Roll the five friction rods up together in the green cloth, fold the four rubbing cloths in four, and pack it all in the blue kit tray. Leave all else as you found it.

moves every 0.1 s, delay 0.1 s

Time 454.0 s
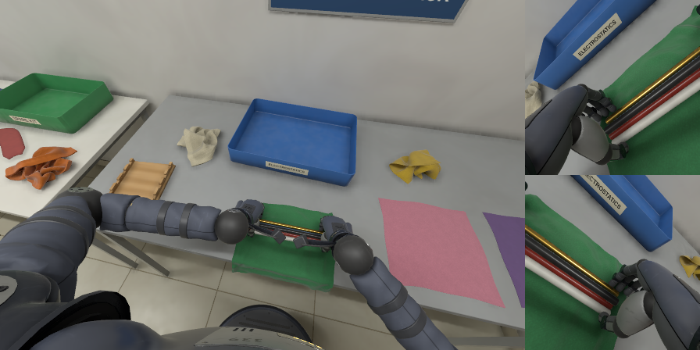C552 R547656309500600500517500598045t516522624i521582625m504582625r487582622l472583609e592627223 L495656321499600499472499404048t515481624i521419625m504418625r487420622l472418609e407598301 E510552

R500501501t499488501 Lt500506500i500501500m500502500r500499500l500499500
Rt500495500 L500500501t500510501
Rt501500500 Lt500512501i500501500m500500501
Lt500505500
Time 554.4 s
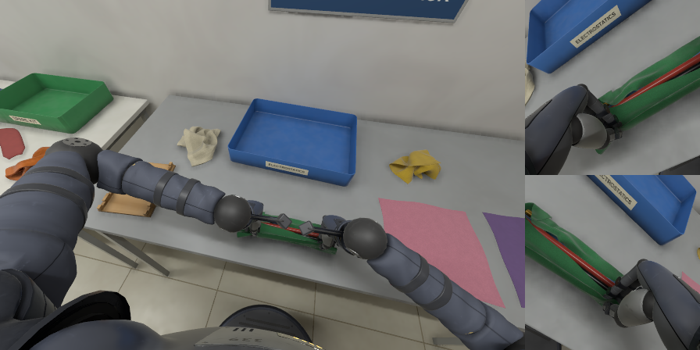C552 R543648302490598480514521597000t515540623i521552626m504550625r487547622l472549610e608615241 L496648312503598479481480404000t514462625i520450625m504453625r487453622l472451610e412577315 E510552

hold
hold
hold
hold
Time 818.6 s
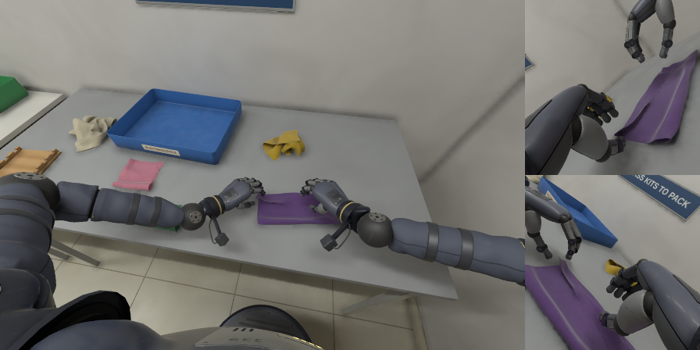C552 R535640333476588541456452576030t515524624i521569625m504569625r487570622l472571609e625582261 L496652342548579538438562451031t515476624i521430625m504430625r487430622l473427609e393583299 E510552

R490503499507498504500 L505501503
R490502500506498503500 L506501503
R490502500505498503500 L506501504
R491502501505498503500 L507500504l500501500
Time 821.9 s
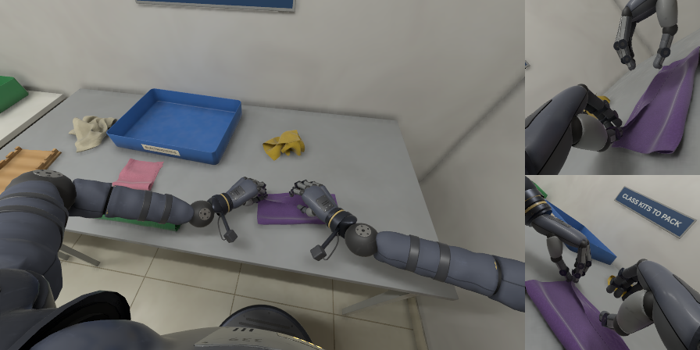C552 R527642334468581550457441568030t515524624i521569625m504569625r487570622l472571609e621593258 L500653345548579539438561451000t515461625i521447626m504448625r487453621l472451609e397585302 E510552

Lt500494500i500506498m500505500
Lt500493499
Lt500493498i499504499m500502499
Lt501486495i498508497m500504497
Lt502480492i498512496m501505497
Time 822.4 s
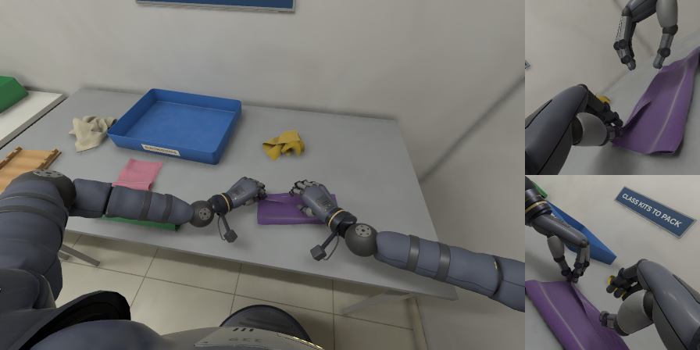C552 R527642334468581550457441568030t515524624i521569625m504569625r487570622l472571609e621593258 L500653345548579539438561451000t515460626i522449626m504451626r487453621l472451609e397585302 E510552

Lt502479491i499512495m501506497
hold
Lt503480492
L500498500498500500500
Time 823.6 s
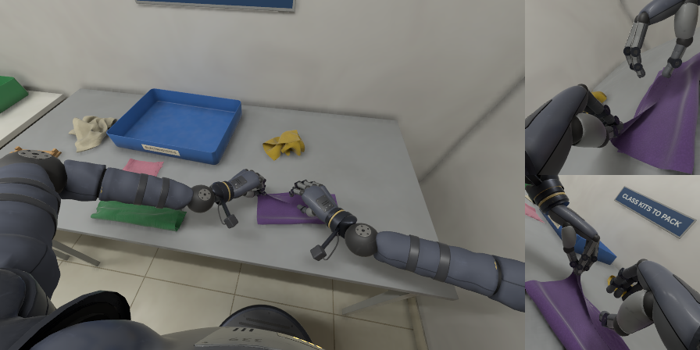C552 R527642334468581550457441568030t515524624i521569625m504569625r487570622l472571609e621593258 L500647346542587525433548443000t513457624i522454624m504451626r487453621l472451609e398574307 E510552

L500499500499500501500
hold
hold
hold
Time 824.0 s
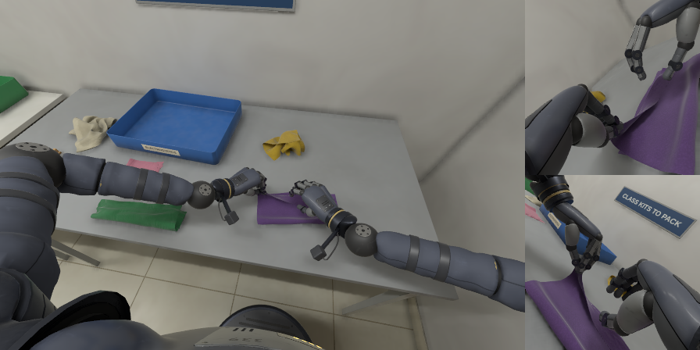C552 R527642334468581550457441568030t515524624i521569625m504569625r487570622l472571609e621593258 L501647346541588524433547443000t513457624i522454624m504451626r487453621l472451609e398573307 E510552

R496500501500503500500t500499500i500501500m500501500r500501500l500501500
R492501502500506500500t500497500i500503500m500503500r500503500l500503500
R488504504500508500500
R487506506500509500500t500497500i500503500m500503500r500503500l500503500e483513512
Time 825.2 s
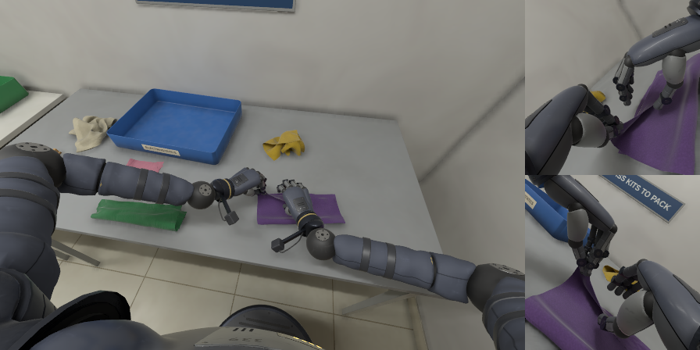C552 R517651341483581556476441577040t515519624i521574625m504574625r487575622l472576609e604607266 L501647346541588524433547443000t513457624i522454624m504451626r487453621l472451609e398573307 E510552

R502504513500502500500e494499507
R504502514500502500500e497497508
R503500511500502500500
R502500507
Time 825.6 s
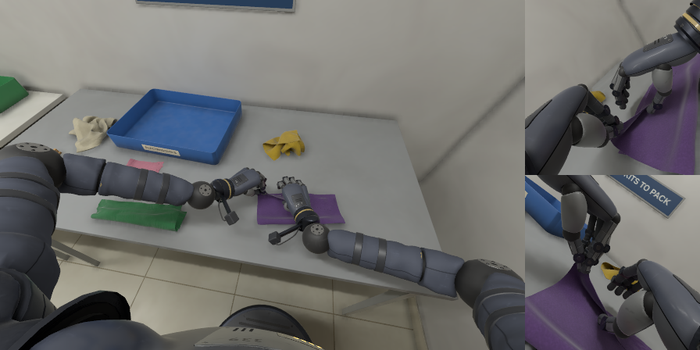C552 R518652347485581557479441578040t515519624i521574625m504574625r487575622l472576609e602607268 L501647346541588524433547443000t513457624i522454624m504451626r487453621l472451609e398573307 E510552

hold
hold
hold
R503500501500503500500
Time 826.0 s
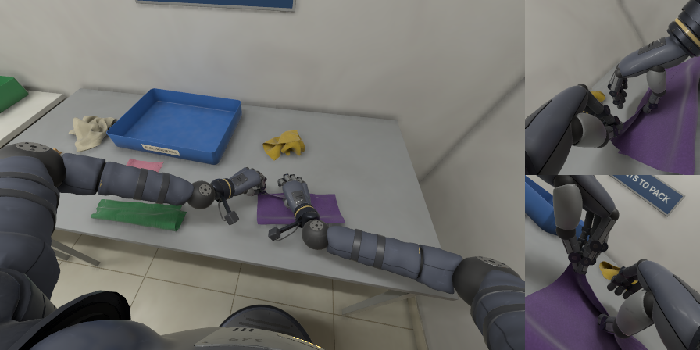C552 R518652348485581557480441578040t515519624i521574625m504574625r487575622l472576609e602606269 L501647346541588524433547443000t513457624i522454624m504451626r487453621l472451609e398573307 E510552

R507500501500506500500t500501500i500499500m500499500
R510500501500508500500
R511500501500509500500t500502500r500497500l500497500
R511500500500509500500t500501500r500499500l500499500
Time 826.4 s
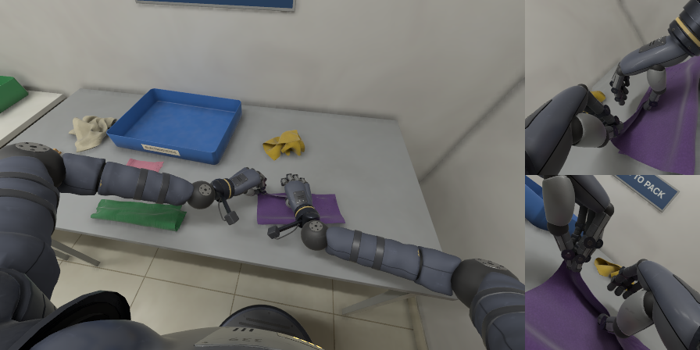C552 R522652349491581558487441580038t515520624i521574625m504574625r487575622l472576609e601608267 L500647346541588524433547443000t513457624i522454624m504451626r487453621l472451609e398573307 E510552

R512500500500509500500
R512500500500508500500
R512500499500507500500
R513500498500507500500e501500498
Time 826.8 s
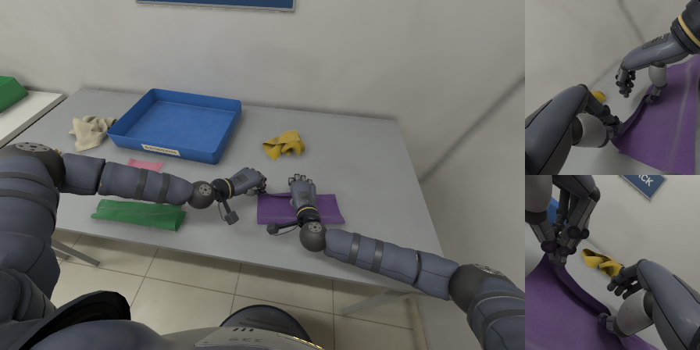C552 R527652349498581559497441581037t515521624i521573625m504573625r487574622l472575609e600610265 L500647346541588524433547443000t513457624i522454624m504451626r487453621l472451609e398573307 E510552

R513500498500507500500t500501500r500497500l500498500
R512500499500506500500t499500500i500499500m500499500r500500499l501500500
R512500499500506500500l500501500
R513500498500506500500r500501500l500501500
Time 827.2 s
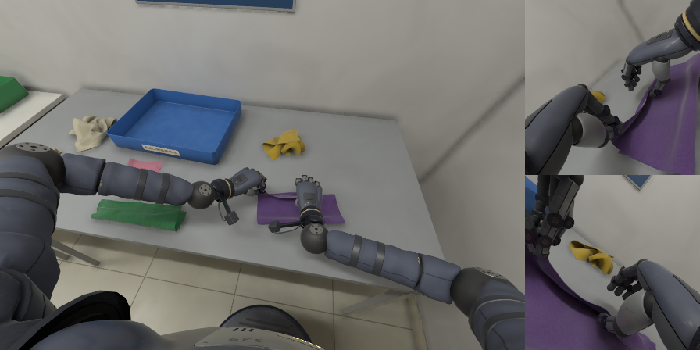C552 R533652348503581559505441581037t515521624i521573625m504573625r487572621l473575609e601610264 L500647346541588524433547443000t513457624i522454624m504451626r487453621l472451609e398573307 E510552

R513501498500505500500
R512500498500504500500
R512500498500504500500
R509500499500504499500
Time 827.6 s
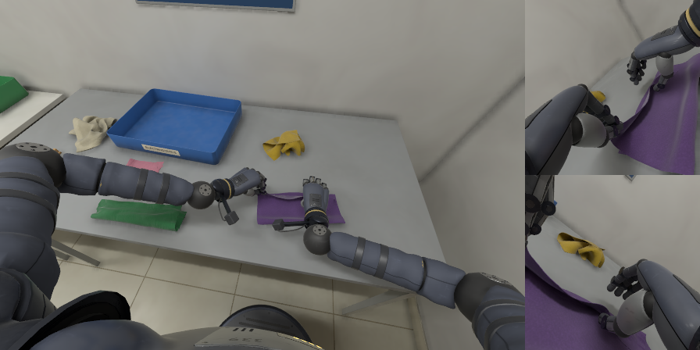C552 R538652347507581558511441580036t515521624i521572625m504573625r487573622l472575609e603610262 L500647346541588524433547443000t513457624i522454624m504451626r487453621l472451609e398573307 E510552

R506500499
R503500499500501500500
hold
hold
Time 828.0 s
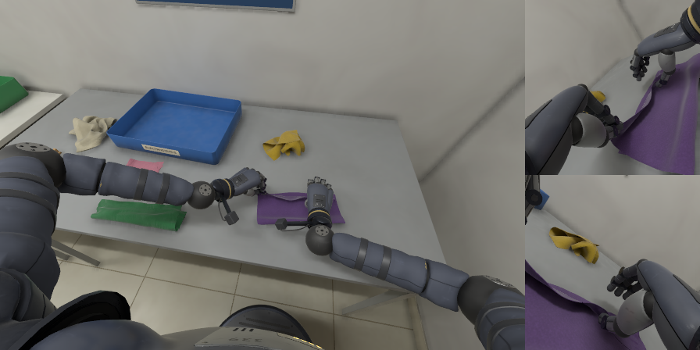C552 R541653347510581558514441580036t515521624i521572625m504573625r487573622l472575609e603611261 L501647346541588524433547443000t513457624i522454624m504451626r487453621l472451609e398573307 E510552

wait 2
R502500500501500500500e502498502
R505500499t501502500r500497500l500497500
R509500498502500500500t500501500r500499500l500499500
R510501498502500500500
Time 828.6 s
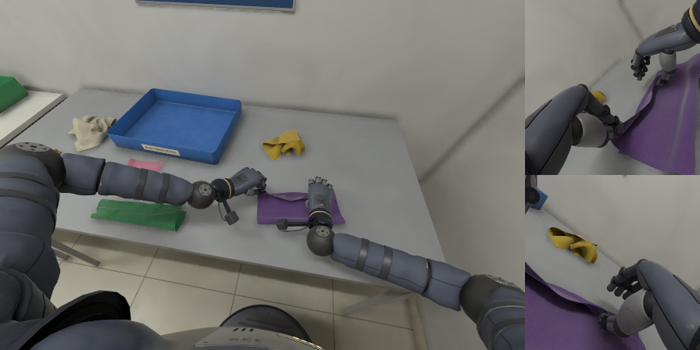C552 R542652347510580559514440579036t515522624i521572625m504573625r487572622l472574609e605609261 L501647346541588524433547443000t513457624i522454624m504451626r487453621l472451609e398573307 E510552

R511501498r500501500
R511500498501500499500t500501500r500499500l500499500
R511500498t501500500i500499500m500499500r501500500l500500499
R511501498501500500500t501500500
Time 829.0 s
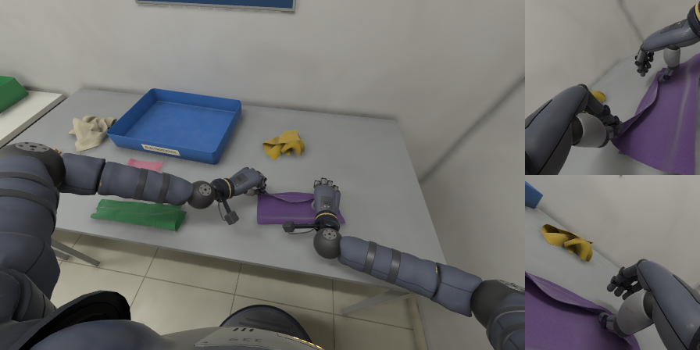C552 R547653346510579560513439578035t515522624i521572625m504572625r487571622l472573609e608608258 L500647346541588524433547443000t513457624i522454624m504451626r487453621l472451609e398573307 E510552

R512500498t500499500r500501500l500501500
R511500498t499500500
R511500499
R510500499e507494498
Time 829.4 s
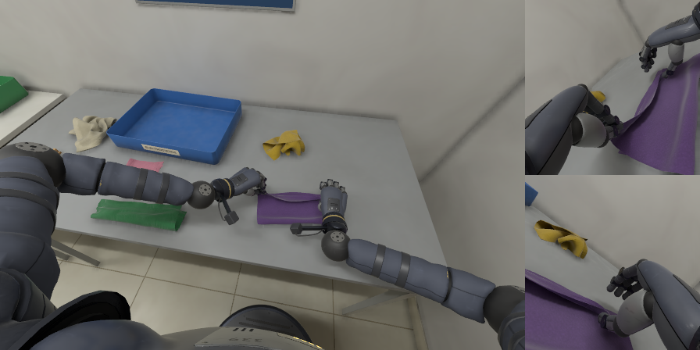C552 R552653345510579561513438577034t515522624i521572625m504572625r488572622l472574609e611607256 L500647346541588524433547443000t513457624i522454624m504451626r487453621l472451609e398573307 E510552

R508500499e506494499
R505500499
R503500499
hold
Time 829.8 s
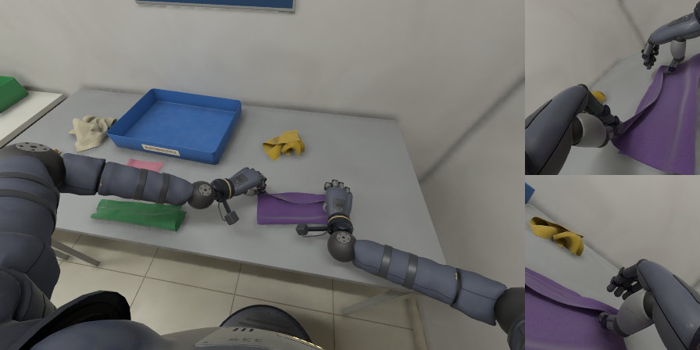C552 R555653345510579561513438577034t515522624i521572625m504572625r488572622l472574609e613605255 L500647346541588524433547443000t513457624i522454624m504451626r487453621l472451609e398573307 E510552

hold
hold
R500500502497498500500t501503500i500499500r500494500l500494500
R501501504494496501500t501508499i500496500m500498500
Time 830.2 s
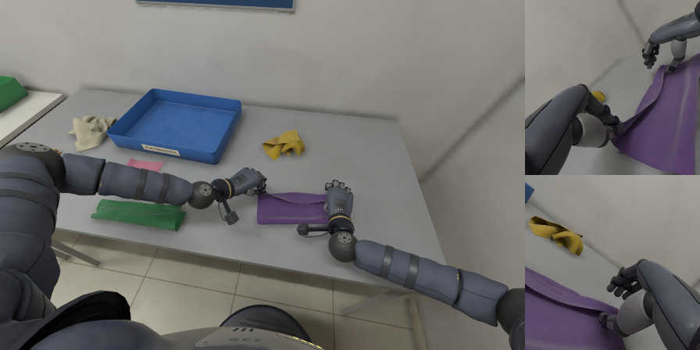C552 R555653345509580560512440579033t515523624i521571625m504572625r487571622l472573609e613605256 L500647346541588524433547443000t513457624i522454624m504451626r487453621l472451609e398573307 E510552

R503501505492494501500t500503500i500499500m500499500
R502501504491493501500t500507498i500496499m500497499r500497500l500497500
R502500504491493501500t499500500i500499500m500499500
R502500504491493501500t500504499i500497500m500499500
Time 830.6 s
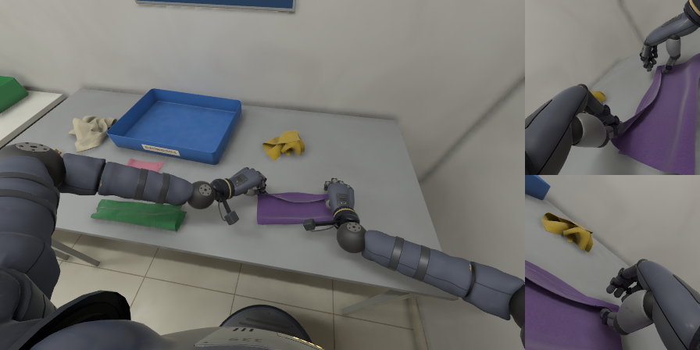C552 R556654347503587550505450587024t515529623i521568625m504569625r488565622l472567609e617600257 L500647346541588524433547443000t513457624i522454624m504451626r487453621l472451609e398573307 E510552

R501501505490493500500t500498501i500501501m500501501
R501501505489493499500t501504500i500498500m500499500r500499500l501499500
R501501504489492500500t500499501m500497500r500501500l501501500
R501500504490493500500t500502500i500497500m500499500r500498500l500498500
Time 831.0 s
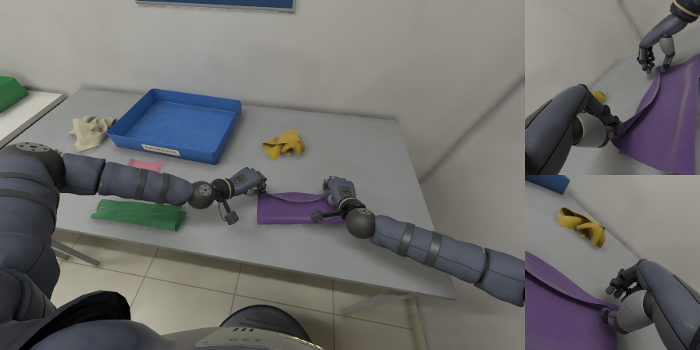C552 R556655348498593536495464593021t515531624i521566625m504568625r488565622l473567609e619593261 L501647346541588524433547443000t513457624i522454624m504451626r487453621l472451609e398573307 E510552

R501499502494496500500t501508498i500494499m500497499r500497500l500497500
Rt500498500i501500500m500498500r500501500l500501500
Ri500502500l500503500
R500500500
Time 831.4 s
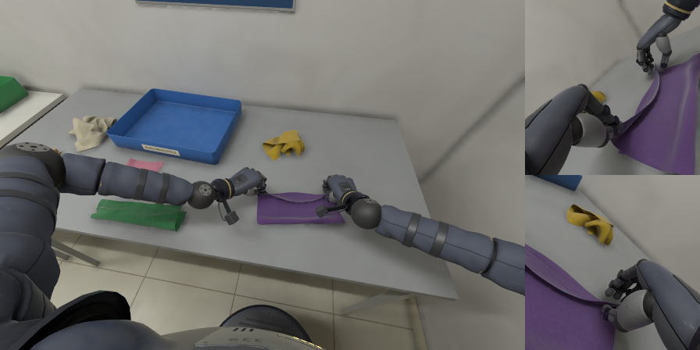C552 R556655348497595531491469595019t515531624i521564625m504566625r488565622l473567609e620590262 L500647346541588524433547443000t513457624i522454624m504451626r487453621l472451609e398573307 E510552

hold
hold
R500501499t500502500i500498500m500498500r500497500l500497500e501497502
R501502498i500499500m500499500r500495500l500495500
Rt501508498i500496499m500498499l500495500
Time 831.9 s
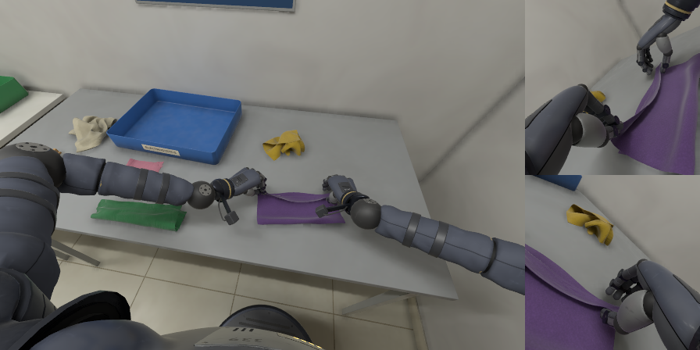C552 R556655348497595531492469595020t515529624i521565625m504565625r487564622l472566609e620590263 L501647346541588524433547443000t513457624i522454624m504451626r487453621l472451609e398573307 E510552

R501501498t500501500i500498500m500499500r500497500
R500501498t500504499i500498500m500499500r500498500l500498500
R500501497t499499502m500498501r500501500l500501500
Rt500501500m500499500r500499500l500499500
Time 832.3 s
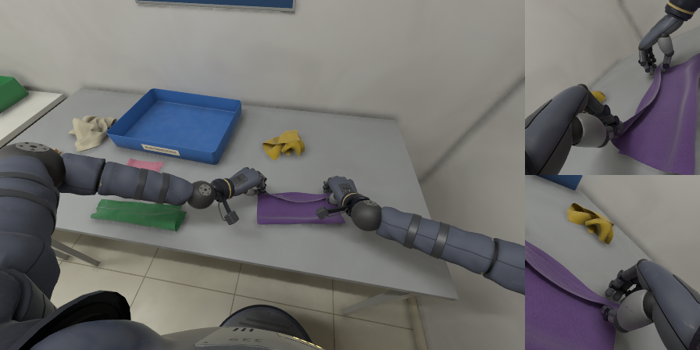C552 R557655348497595531492469595014t515534623i521562625m504563625r487560622l472562609e621590262 L500647346541588524433547443000t513457624i522454624m504451626r487453621l472451609e398573307 E510552

Rt501508498i500495499m500497499r500497500l500497500
Rt500502500i501500500m500499500
Rt500506499i500498500m500498500
Rt501510497i500496499m500497499
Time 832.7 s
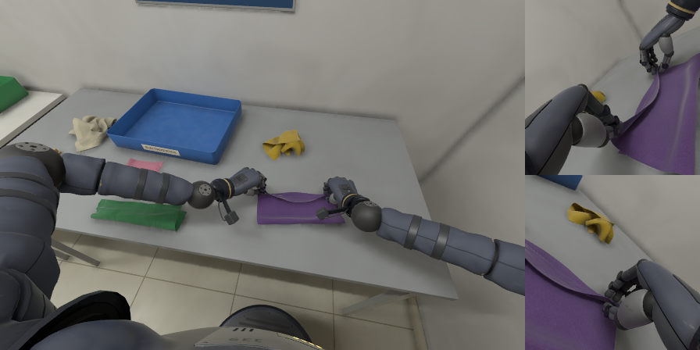C552 R557656347497595531492469595008t516537623i521560625m504561625r487557622l472559609e621590262 L500647346541588524433547443000t513457624i522454624m504451626r487453621l472451609e398573307 E510552

Rt501514495i499493498m500496499r500499500l500499500
Ri499494498m500496499r500498500l500498500
hold
Ri500494498
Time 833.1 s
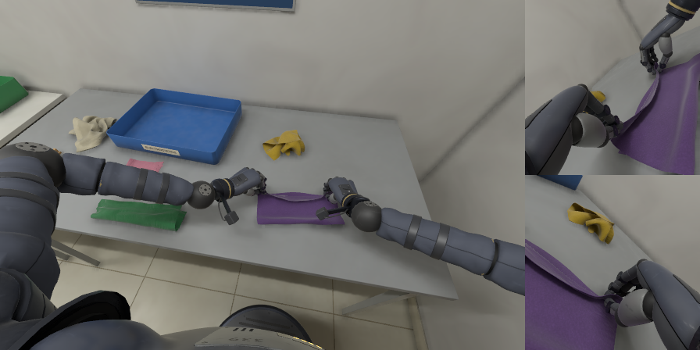C552 R557656347497595531492469595000t516545621i520558624m504557624r487556622l472558609e621590262 L500647346541588524433547443000t513457624i522454624m504451626r487453621l472451609e398573307 E510552

Rr500499500
hold
Rt501507497m500499499l500499500
R500499499500499501500 L500499500499499500500
R501496498499498502500m500499500 L499498499497497500500
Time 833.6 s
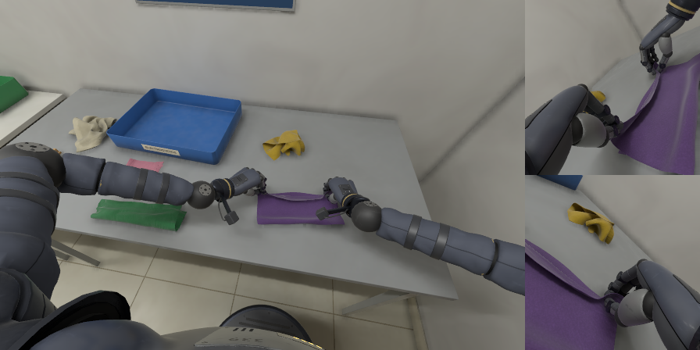C552 R557655347497595531491469595000t516545621i521558624m504556623r488555622l472556609e621590262 L500647346541588523433546442000t513456624i522454624m504451626r487453621l472451609e398573307 E510552

R502492496497498503500 L499498497496496500500
R502490495496497504500 L499497496494494501500
R503489495496496504500 L499496496493493501500
R502489494495496505500t501508497 L499496496493493501500
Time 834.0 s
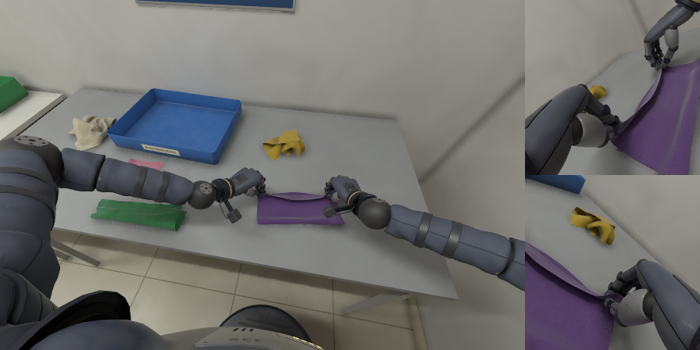C552 R557652345490596525488473596000t516545621i521558624m504556624r488555622l472556609e624585261 L500646344539590519438541433000t513456624i522453624m504451626r487453621l472451609e399570309 E510552

R502489494495496505500 L499497496493494501500
R502488495496496505500m500499500r500499500 L499496496493494501500e506487507
R502488495496496505500i499493498 L498497496493493501500
R502489494495496505500 L499497496493493501500
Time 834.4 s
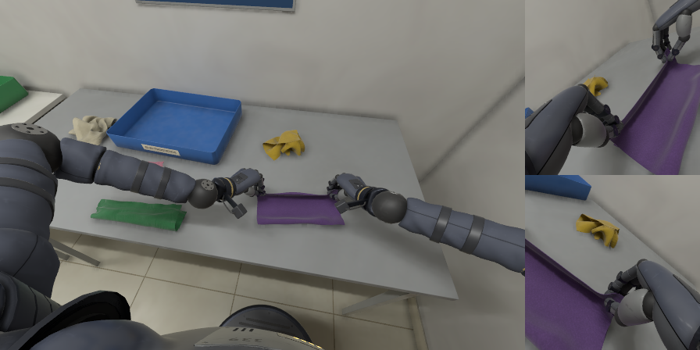C552 R558646342482597518484479596000t516546621i521558625m504556624r488554622l472556609e628579259 L499644342536592513445533423000t513456624i522453624m504451626r487453621l472451609e401565312 E510552

R502490495496497504500m500498499l501499500 L499497497494494501500
R501492497498498503500 L499497498496496501500
R501496498499499502500 L499499498497498501500
hold
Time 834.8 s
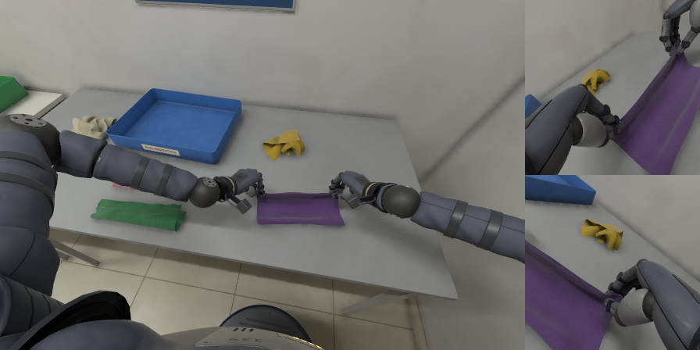C552 R558643340476596514482482597000t516546621i520558625m504555624r488554622l473555609e630574258 L499643341534593509450526418000t513456624i522453625m504451626r487453621l472451609e402562313 E510552

hold
hold
R500497497500500499500 L499497497501500500500
R499493494500501498500 L499494493502501500500
R498491491501502497500 L499491490503501500500
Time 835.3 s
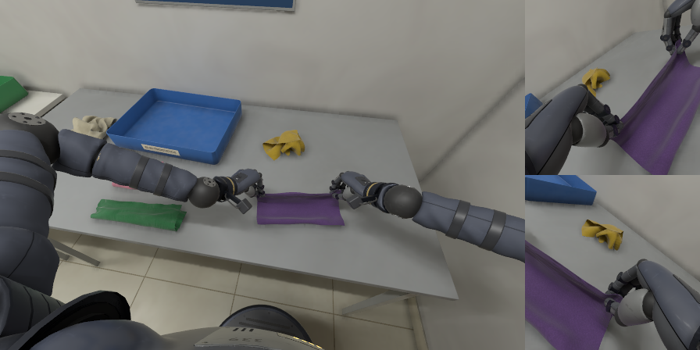C552 R558642339478597514482482597000t516546621i520558625m504555624r488554622l473555609e630574258 L499642340534593510449527418000t513456624i522453625m504451626r487453621l472451609e401562312 E510552

R498490488502502497500 L500490488503501499500
R499490486501502497500 L500490486503501499500
R498491486501502497500 L499491485503501500500e495498497
R498492487502502497500 L499492486503501500500e497498498
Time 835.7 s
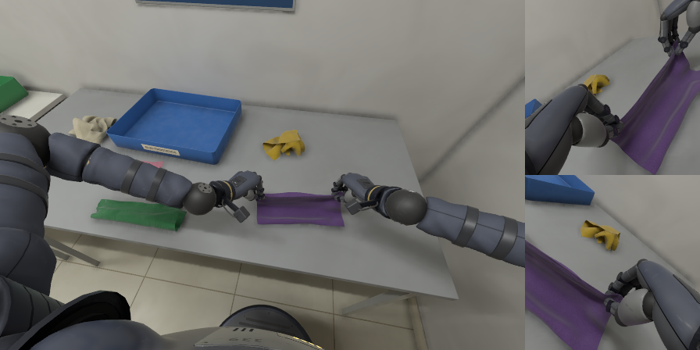C552 R557638334483597516485481597000t516545621i520558625m504555624r488554622l473555609e631574255 L499638334535593514448531420000t513456624i522453625m504451626r487453621l472451609e399562311 E510552

R498493486502501496500 L499493486503501499500e496500497
R498494485502501497500 L499494484503501499500
R498494484502501497500 L499495483504501499500
R499495483502501497500 L500496484504501499500
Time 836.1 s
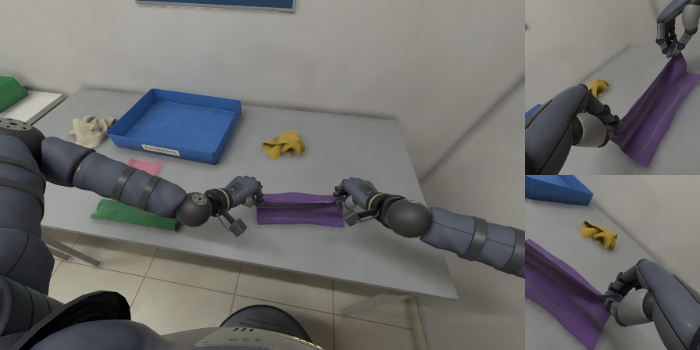C552 R557635328488597520485478596000t516545621i520558625m504555624r488554622l473555609e633574251 L498635328536591518448536423000t513456624i522453625m504451626r487453621l472451609e397563309 E510552

R499496484503501498500 L500496484504501499500e494512493
R499497484503501498500e503499492 L500496484504500499500e492516490
R499497484503500498500 L499497483504500498500e494515491
R499498483503500498500 L499499483504501498500
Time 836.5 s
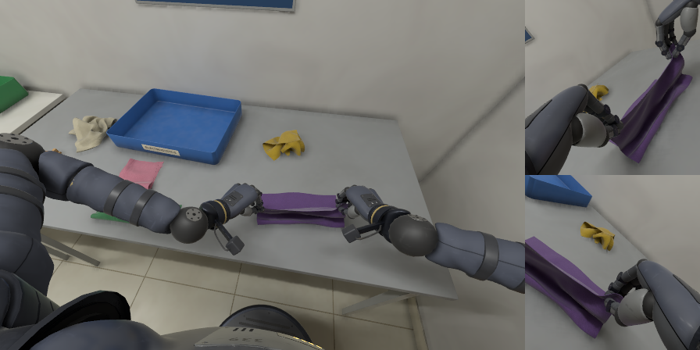C552 R556634321491596525486474596000t516546621i520558625m504555624r488554622l473555609e634574247 L498634321538589523448542425000t513456624i522453625m504451626r487453621l472451609e394569306 E510552

R500501483504501498500 L499501483504501498500
R500503484505501498500 L500504484504500497500
R499506485505501498500 L500506485504500497500
R500506488 L500506489503500498500
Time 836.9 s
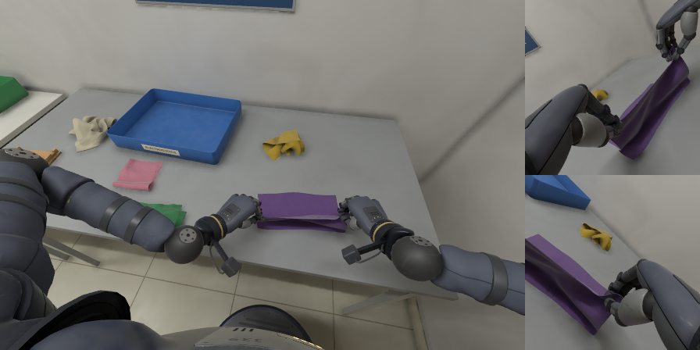C552 R556635314494595531486468594000t516546621i520558625m504555624r488554622l473555609e634576243 L498635314542586529449548429000t513456624i522453624m504451626r487453621l472451609e393575303 E510552

R500505492502500499500 L500504493502500499500
L500503497
hold
hold
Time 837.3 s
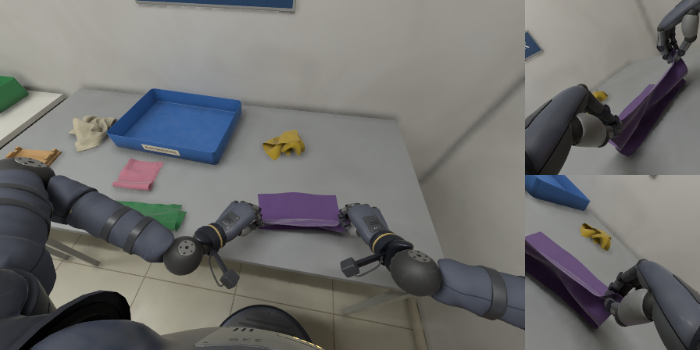C552 R557636312495594533486466593000t516546621i520558625m504555624r488554622l473555609e634577241 L498636312542585530450550429000t513456624i522453624m504451626r487453621l472451609e394577302 E510552

hold
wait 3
R500497503499500500500 L500497503498500501500
R501494506497500501500 L500493506496500502500
R501492510494500502500 L501491510494499503500e502484508
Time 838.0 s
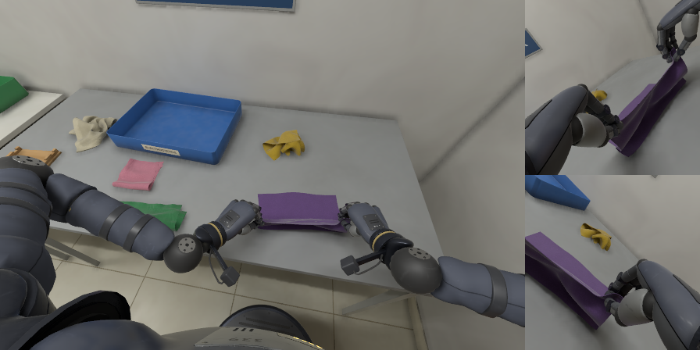C552 R557635313494595531486468594000t516546621i520558625m504555624r488554622l473555609e634576242 L498635313541587528449547428000t513456624i522453624m504451626r487453621l472451609e393575303 E510552

R501491512493500502500 L502491512493498503500e504482510
R501492514493500502500 L502491513492498504500e504480510
R501493514492500502500 L501493513492499504500e503480508
R501496514492501501500 L501496513492499504500
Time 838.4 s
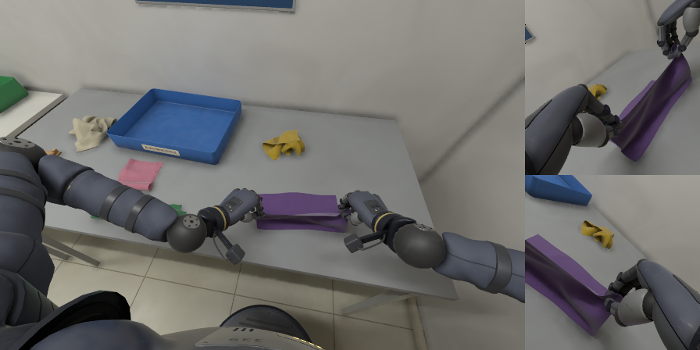C552 R557632318492598520487479597000t516546621i520558625m504555624r488554622l473555609e634573247 L499632318536592518449536422000t513456624i522453625m504451626r487453621l472451609e395567307 E510552

R500498514493501501500 L501498514492499503500
R501500515493501501500 L501500516492498503500
R501501516493501501500 L501501516492498503500
R501503516494501501500e495496516 L501503516492498503500
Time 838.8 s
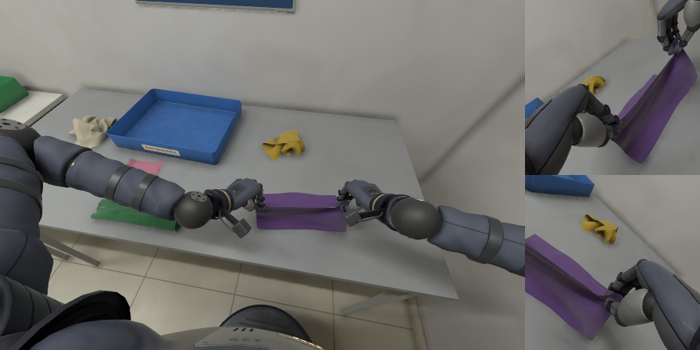C552 R557632325490599510488489599000t516546621i520558625m504555624r488554622l473555609e633571253 L499632325532595507449523417000t513456624i522453625m504450626r487453621l472451609e397561310 E510552

R501505516494501501500e495495516 L501505516492498502500
R501506516494501501500 L501505515492498502500
R501506515494501501500 L501505515493499503500
R501506514493501501500 L501507515492499503500e513486509
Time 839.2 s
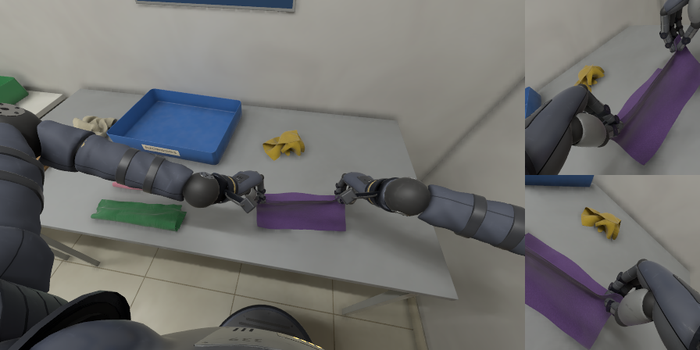C552 R557634331489599500490498599000t516546621i520558625m504555624r488554622l473555609e630570260 L499634331528596497451512414000t513456624i522453625m504450626r487453621l472451609e401556313 E510552

R501507514493501500500 L501507515492498503500e513486509
R501507514493500500500 L501507514492498503500
R501508513493501501500 L501508513492499503500
R501509513494501501500 L501509513492499503500
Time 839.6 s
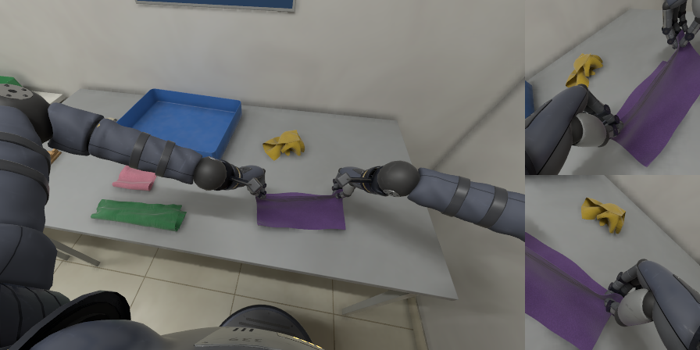C552 R558637337488599489491509599000t516546621i520558625m504555624r488554622l473555609e627570266 L500638337524596485452499412000t513455624i522453625m504450626r487453621l472451609e407550316 E510552

R501510512494501501500 L501510513492498503500e514495507
R501511511493501500500 L501511512492498503500e510502505
R501512511493501500500i500492497 L500512510492499503500e511504505
R500512510494501501500 L500513509492499503500e512505505
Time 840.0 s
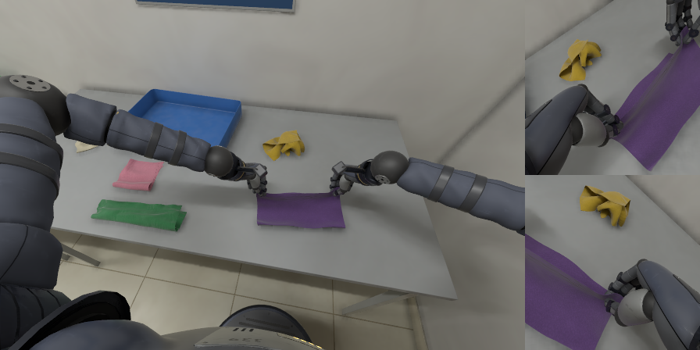C552 R558643341487597479492520598000t516546621i521558625m504555624r488554622l473555609e622571272 L500643342521594474455486412000t513455624i522453625m504450626r487453621l472451609e412550319 E510552

R501513509494501501500t501508497 L501513509493499503500e510508505
R501514507494500500500 L501513508494499503500e507511503
R501514507494500500500 L501512507495499503500e506514502
R500515506495500500500r500499500 L500514506495499503500e509512503
